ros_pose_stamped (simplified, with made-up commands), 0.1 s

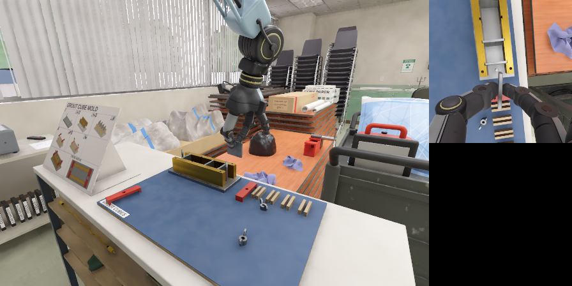R 800 48 1031, 3 30 -95, 100 2 4, 1, tips 0 -14 176, 30 126 156, 0 10 178, -30 126 155. Camera 338 -356 1220, 65 70 -31, 73 -68 -2
pose: {position: {x: 0.8004, y: 0.0477, z: 1.0309}, orientation: {x: -0.688, y: -0.710, z: -0.122, w: 0.094}}
gripper: {position: 0.0008}
thumb: {thumb_x: 0.0000, thumb_y: -0.0136, thumb_z: 0.1762}
index: {index_x: 0.0303, index_y: 0.1262, index_z: 0.1556}
middle: {middle_x: 0.0000, middle_y: 0.0105, middle_z: 0.1775}
ring: {ring_x: -0.0303, ring_y: 0.1264, ring_z: 0.1552}

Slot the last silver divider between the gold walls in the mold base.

pose: {position: {x: 0.7967, y: 0.0754, z: 1.0347}, orientation: {x: -0.572, y: -0.805, z: -0.105, w: 0.115}}
gripper: {position: 0.0005}
thumb: {thumb_x: 0.0000, thumb_y: -0.0042, thumb_z: 0.1724}
index: {index_x: 0.0303, index_y: 0.1273, index_z: 0.1545}
middle: {middle_x: 0.0000, middle_y: -0.0020, middle_z: 0.1719}
ring: {ring_x: -0.0303, ring_y: 0.1265, ring_z: 0.1551}
